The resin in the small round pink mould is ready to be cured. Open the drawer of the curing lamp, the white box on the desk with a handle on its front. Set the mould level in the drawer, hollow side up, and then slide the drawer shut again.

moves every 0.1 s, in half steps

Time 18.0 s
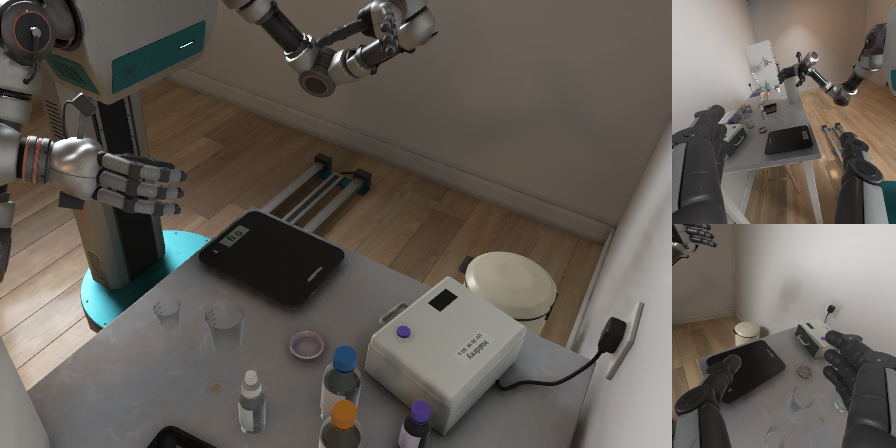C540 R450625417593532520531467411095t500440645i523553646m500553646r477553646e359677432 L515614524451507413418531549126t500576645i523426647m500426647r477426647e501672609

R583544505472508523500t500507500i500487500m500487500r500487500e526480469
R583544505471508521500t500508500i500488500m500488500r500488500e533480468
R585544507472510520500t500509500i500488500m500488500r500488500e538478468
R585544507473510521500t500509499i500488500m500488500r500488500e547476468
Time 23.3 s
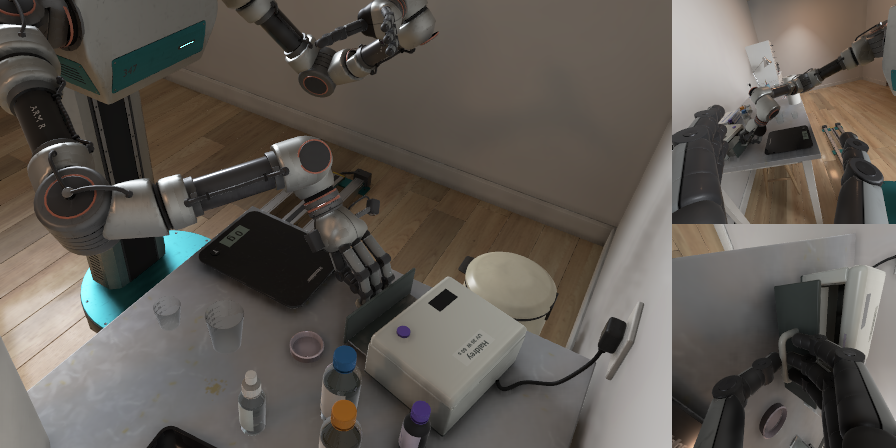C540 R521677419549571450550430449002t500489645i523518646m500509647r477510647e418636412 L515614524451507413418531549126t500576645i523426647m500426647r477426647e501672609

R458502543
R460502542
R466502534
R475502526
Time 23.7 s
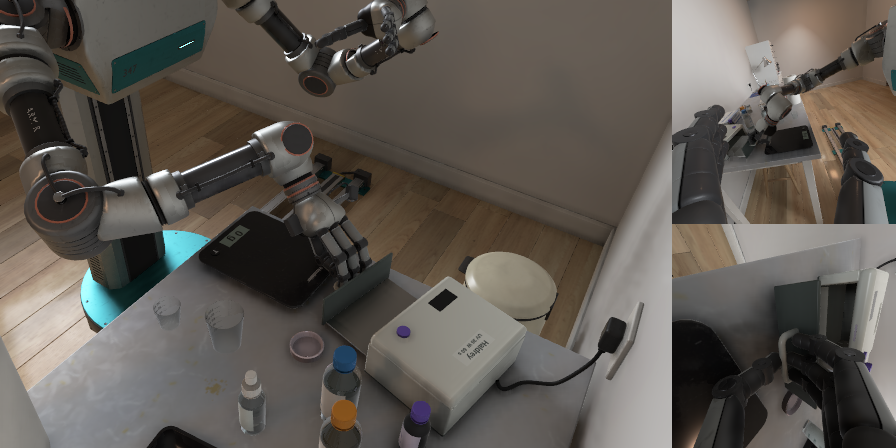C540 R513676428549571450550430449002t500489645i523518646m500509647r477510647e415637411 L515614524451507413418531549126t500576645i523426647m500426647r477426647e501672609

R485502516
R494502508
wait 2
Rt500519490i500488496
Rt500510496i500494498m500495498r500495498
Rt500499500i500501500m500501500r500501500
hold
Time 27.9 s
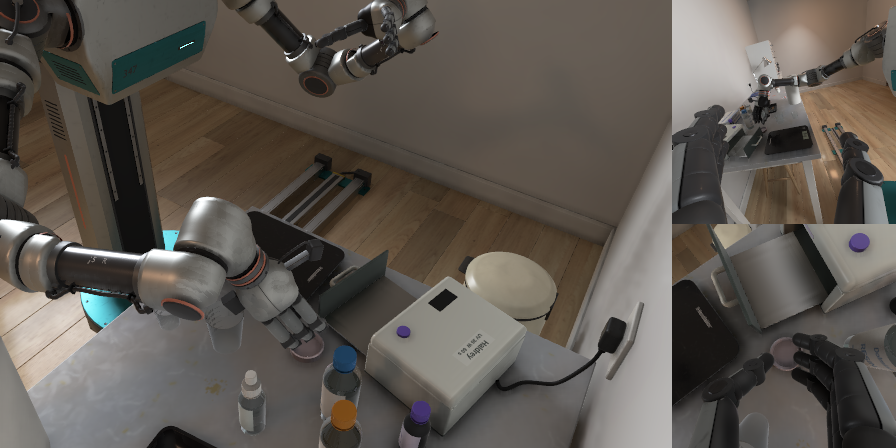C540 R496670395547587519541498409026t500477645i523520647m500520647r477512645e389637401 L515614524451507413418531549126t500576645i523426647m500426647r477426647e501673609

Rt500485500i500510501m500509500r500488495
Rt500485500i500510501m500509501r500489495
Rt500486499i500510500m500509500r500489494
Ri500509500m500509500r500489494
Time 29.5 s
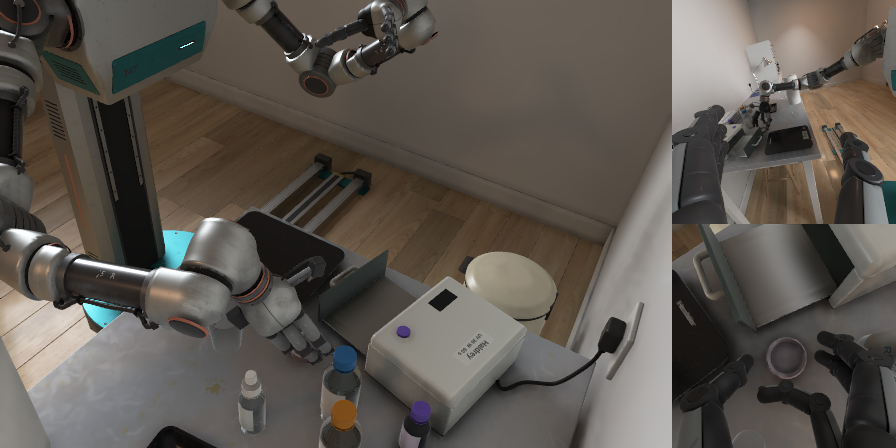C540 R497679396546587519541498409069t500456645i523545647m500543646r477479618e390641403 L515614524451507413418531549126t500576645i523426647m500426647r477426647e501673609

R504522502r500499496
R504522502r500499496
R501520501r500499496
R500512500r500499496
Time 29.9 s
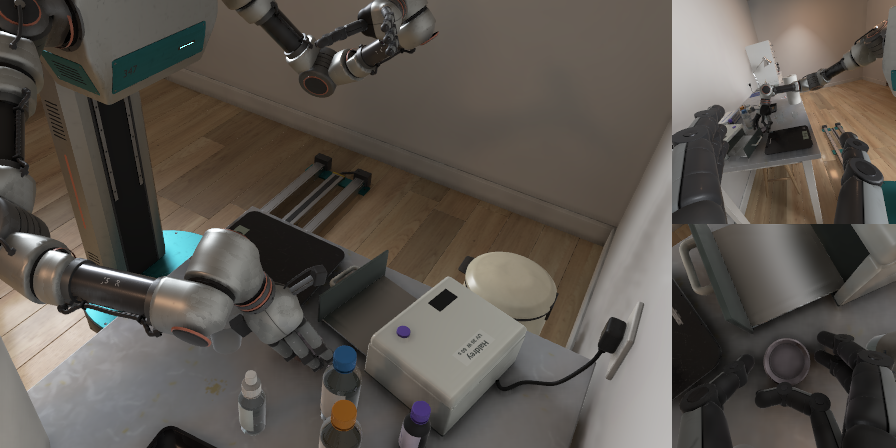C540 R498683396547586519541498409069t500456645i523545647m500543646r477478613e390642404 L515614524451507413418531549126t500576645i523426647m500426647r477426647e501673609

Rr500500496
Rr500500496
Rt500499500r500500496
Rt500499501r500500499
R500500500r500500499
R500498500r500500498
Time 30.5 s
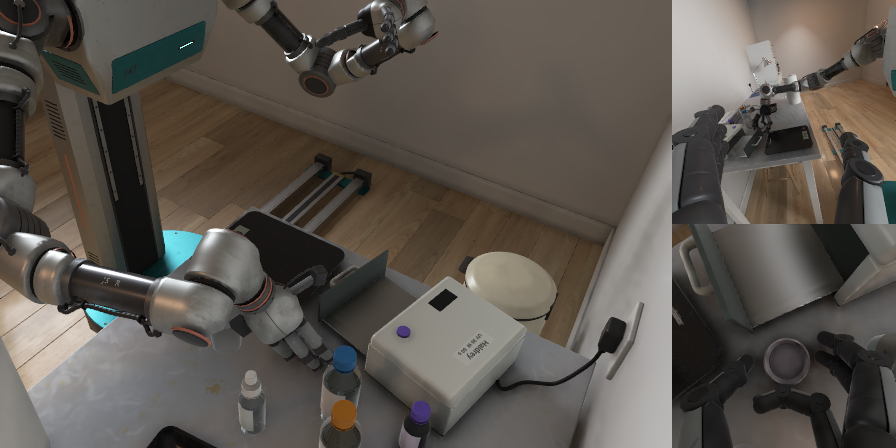C540 R498683396546586519541498409070t500455645i523545647m500543646r477477609e391642404 L515614524451507413418531549126t500576645i523426647m500426647r477426647e501673609

R500498500r500500499
Rr500500499
Rr500500499
hold
Rt500507500m500496500r500500499
Rr500500499
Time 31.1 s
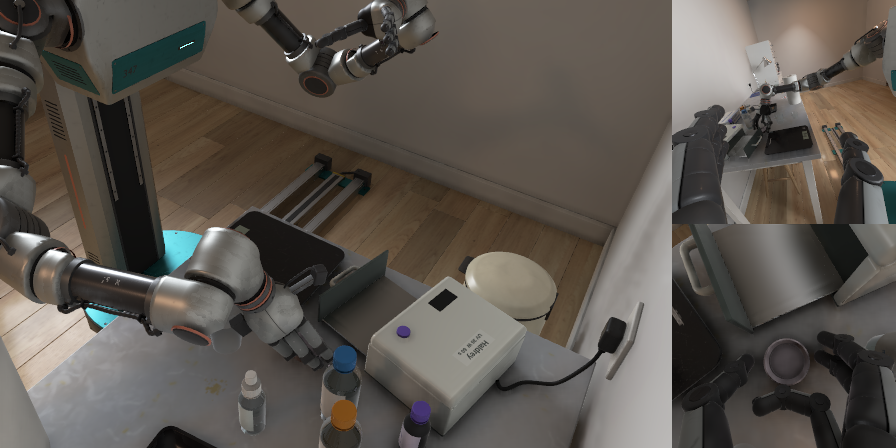C540 R498683396547587519541498409067t500457646i523545647m500541646r477477606e390642404 L515614524451507413418531549126t500576645i523426647m500426647r477426647e501673609

Rt500507500r500500499
Rt500507499m500497500
Rt500507499m500497500r500500499
Rt500507499m500497500
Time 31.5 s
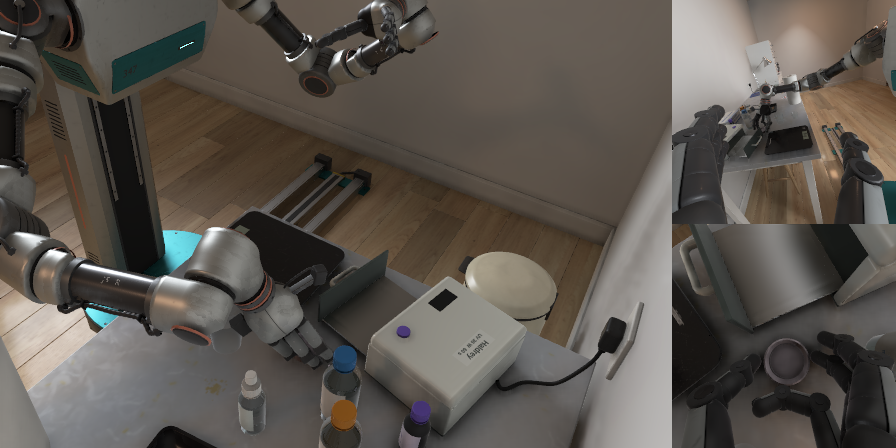C540 R498683396547587519541498409055t500465645i523545647m500538646r477477605e390642404 L515614524451507413418531549126t500576645i523426647m500426647r477426647e501673609

Rt500505500m500497501r500500499
Rm500497500r500500498
Rt500502500m500497500
Rt500503500m500496500
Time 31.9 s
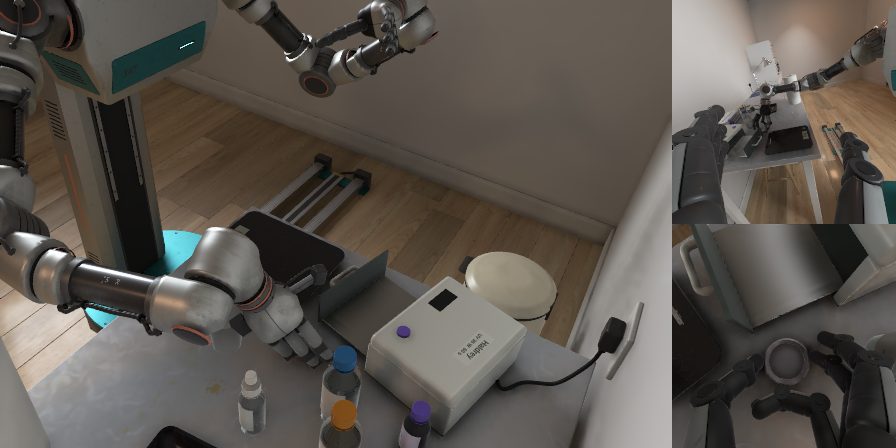C540 R498683396547587519541498409051t500468645i523545647m500536647r477477604e390642404 L515614524451507413418531549126t500576645i523426647m500426647r477426647e501673609

Rt500504500r500500499
Rt500505500r500500499
hold
R500500500t500505499r500500499
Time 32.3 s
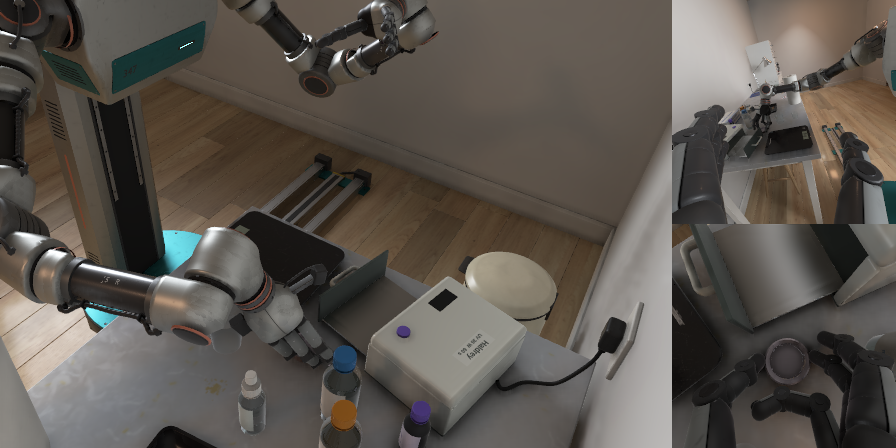C540 R498682396547587519541498409050t500469645i523545647m500536647r477477603e390642404 L515614524451507413418531549126t500576645i523426647m500426647r477426647e501673609

Rr500500499
R500490500
R500476500
R500466500
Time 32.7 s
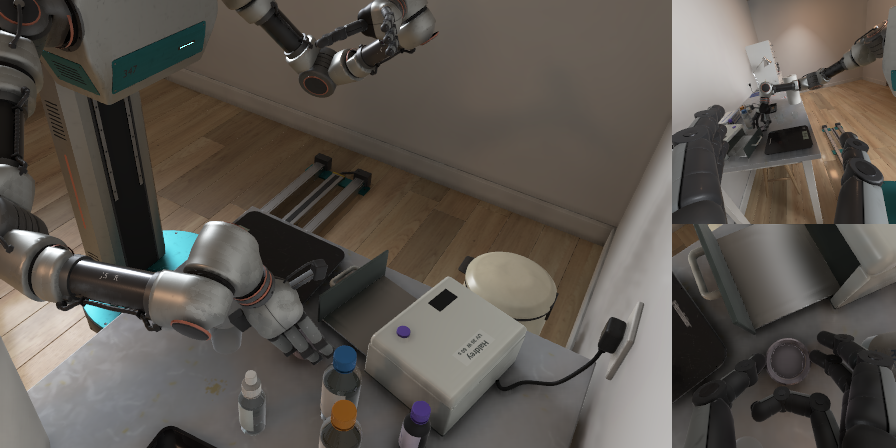C540 R498679396546587519541498409049t500470645i523545647m500537647r477478602e390641403 L515614524451507413418531549126t500576645i523426647m500426647r477426647e501673609

R500462500
R500468500
R500476500
R500486500
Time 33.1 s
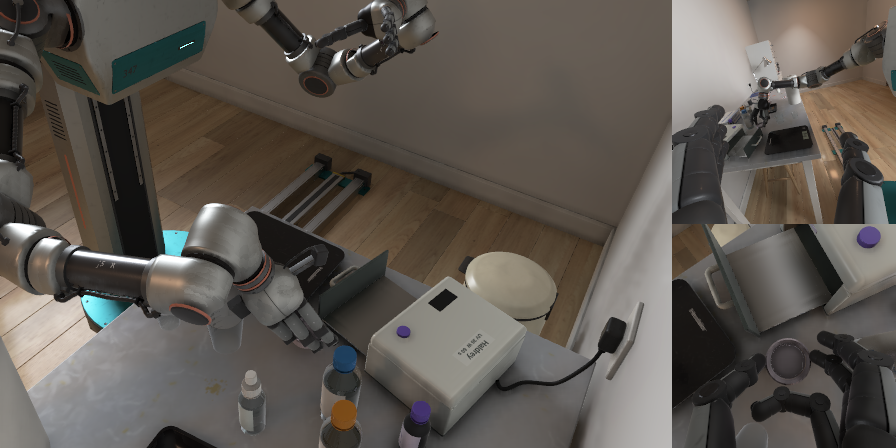C540 R498673396547587518541498409049t500470645i523545647m500537647r477478602e391638402 L515614524451507413418531549126t500576645i523426647m500426647r477426647e501673609

R500494500
hold
hold
R506490503500506500500
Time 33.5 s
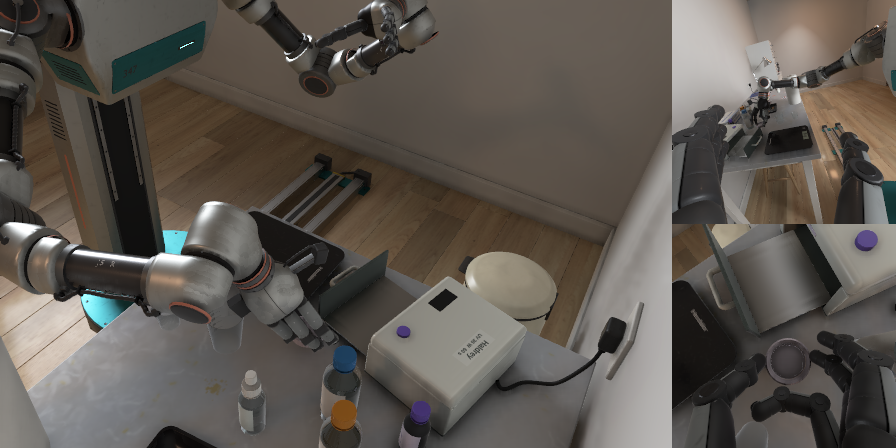C540 R498672396547587518540498408049t500470645i523545647m500537647r477478602e391638402 L515614524451507413418531549126t500576645i523426647m500426647r477426647e501673609

R508480506500516500500
R512470508500524500500
R517464509500528500500
R522462512500532500500
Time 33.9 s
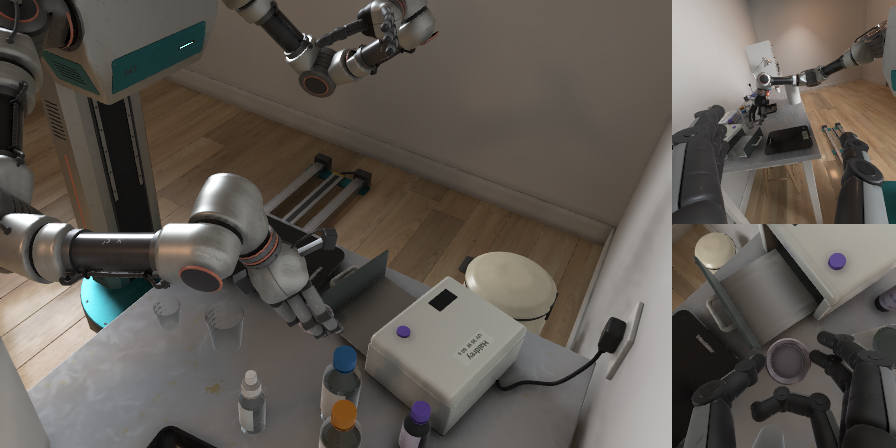C540 R501665398549587509522498402049t500470645i523545647m500537647r477478602e392636401 L515614524451507413418531549126t500576645i523426647m500426647r477426647e501673609

R526466517500536500500
R534476520500538500500
R543488523500536500500
R547494525500536500500
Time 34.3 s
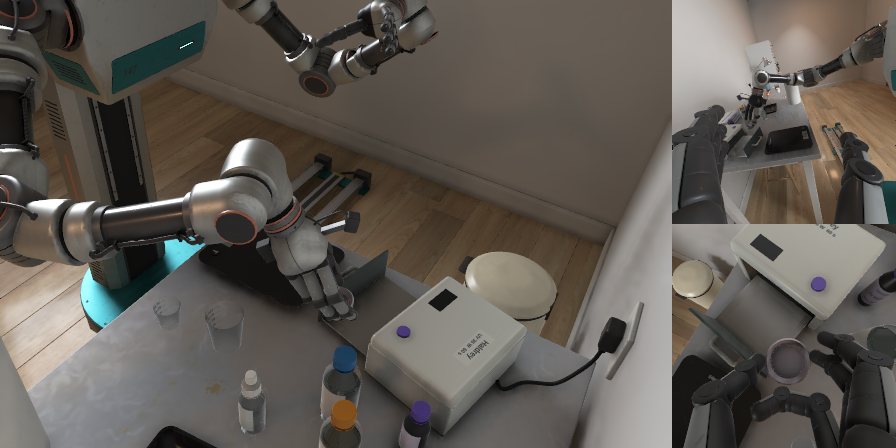C540 R509661402550587495494498400049t500470645i523546647m500537647r477478602e399634402 L515614524451507413418531549126t500576645i523426647m500426647r477426647e501673609

R548498526500538500500
R548498526499538501500e558502525
R548500526499538501500
R548504526499538499500
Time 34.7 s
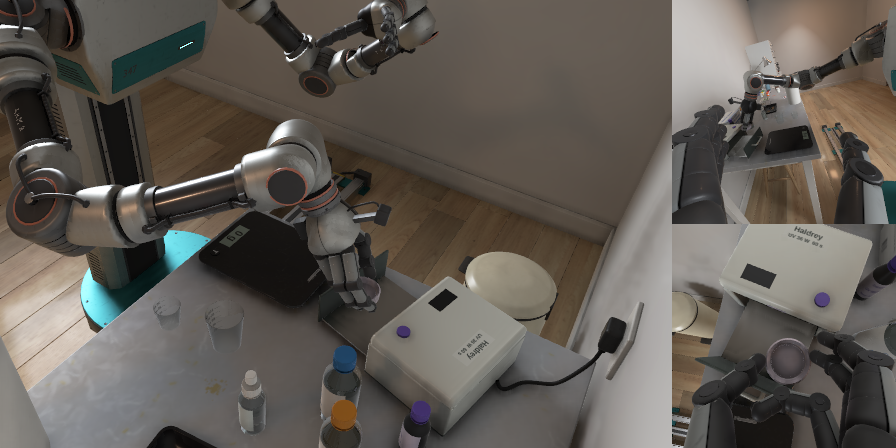C540 R520661408546587481465498406049t500470645i523546647m500537647r477478602e412633408 L515614524451507413418531549126t500576645i523426647m500426647r477426647e501673609

R545510526499536499500
R540516523500534500500
R533522519500530500500
R522530512500520500500
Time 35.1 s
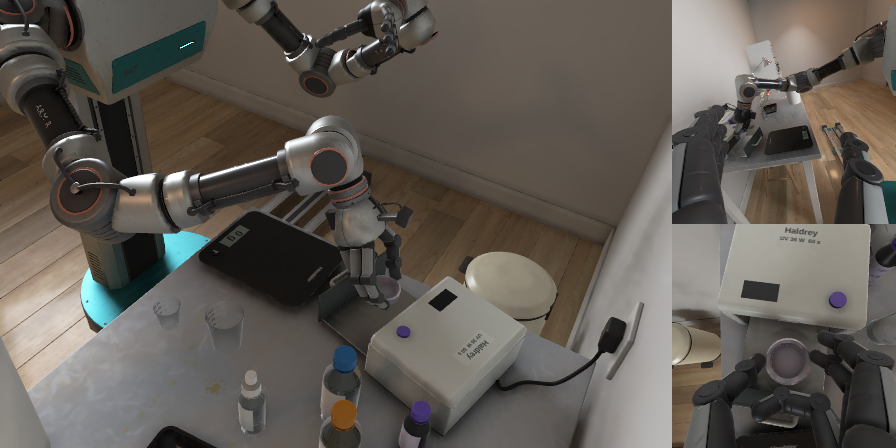C540 R528665412540587471444498417049t500470645i523546647m500537647r477478602e424633414 L515614524451507413418531549126t500576645i523426647m500426647r477426647e501673609

R512538508499510501500
R506546503
R501548501
R500540500
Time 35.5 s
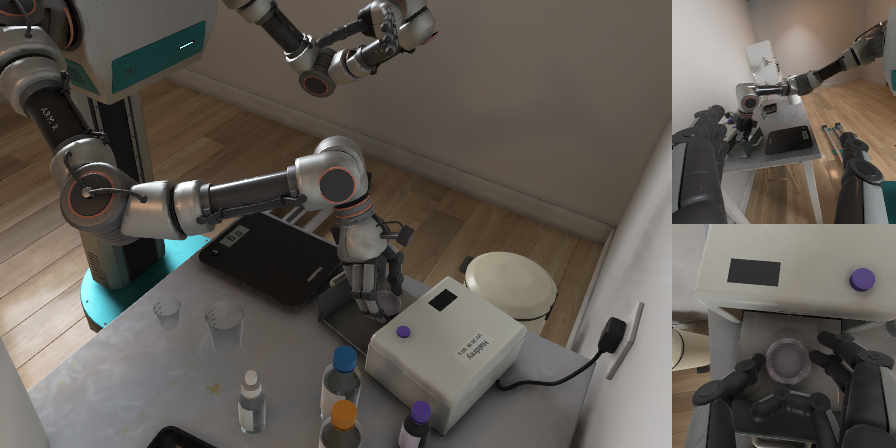C540 R529675412539587469442497419049t500470645i523546647m500537647r477478602e425636417 L515614524451507413418531549126t500576645i523426647m500426647r477426647e501673609

R500526500
R499520501
R500518500
hold
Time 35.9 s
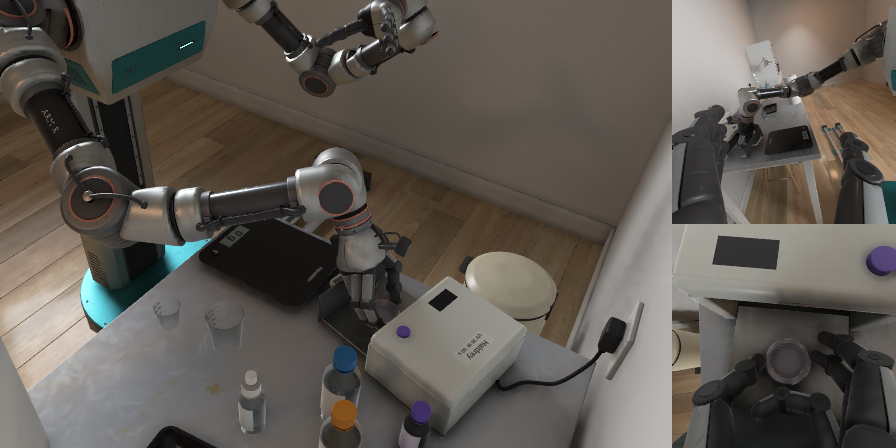C540 R529679412539587469442497419049t500470645i523546647m500537647r477478602e425638418 L515614524451507413418531549126t500576645i523426647m500426647r477426647e501673609

R500502500
hold
hold
Rt500493501m500505500r500500499
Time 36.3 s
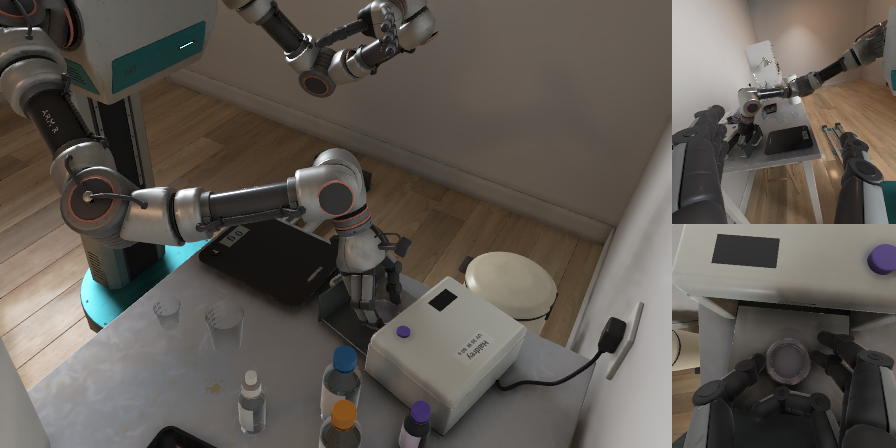C540 R529679412539587469442497419050t500470645i523546647m500537647r477478602e425639418 L515614524451507413418531549126t500576645i523426647m500426647r477426647e501673609

hold
Rt500493501
Rt500494501m500504500r500500499
Rt500495500m500502500r500500499
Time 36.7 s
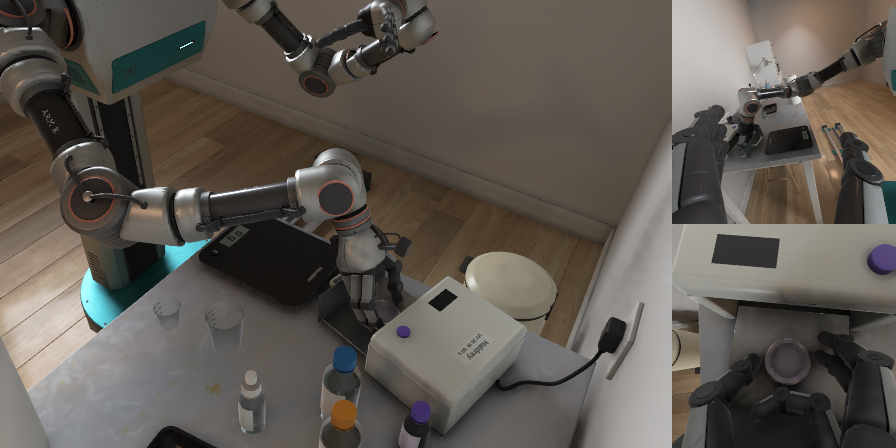C540 R529679412539587469442497419062t500463646i523546647m500542647r477478601e425639418 L515614524451507413418531549126t500576645i523426647m500426647r477426647e501673609

hold
Rt500497499r500500499
Rt500497499r500500499
Rt500497499m500500499
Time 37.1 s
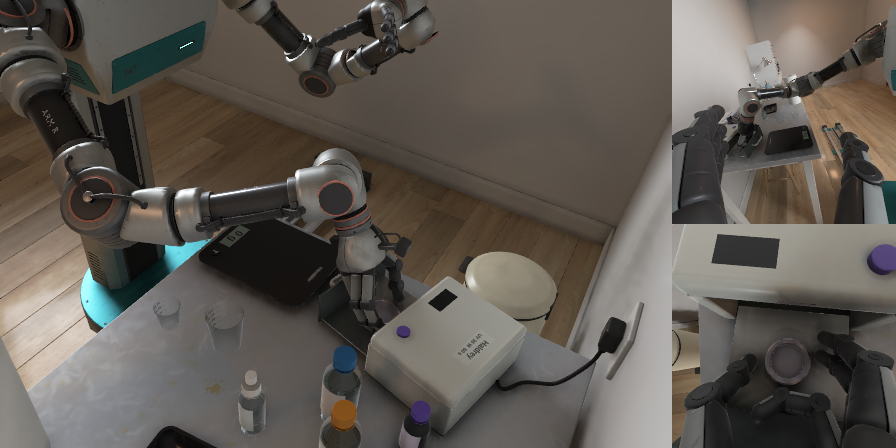C540 R529679412539587469442497419066t500459646i523546647m500543647r477478600e425639418 L515614524451507413418531549126t500576645i523426647m500426647r477426647e501673609

Rt500496499r500500499
Rr500500499
hold
R500496500r500500499
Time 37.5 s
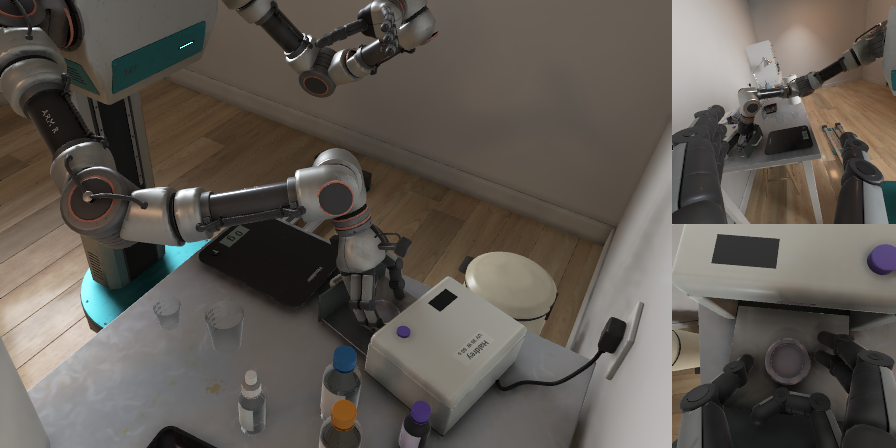C540 R529679412539587469442497419069t500456645i523546647m500543646r477478599e425639418 L515614524451507413418531549126t500576645i523426647m500426647r477426647e501673609

R500476500r500500499
R500452500
R497432503r500500499e506478495
R490424507499500499500r500500499
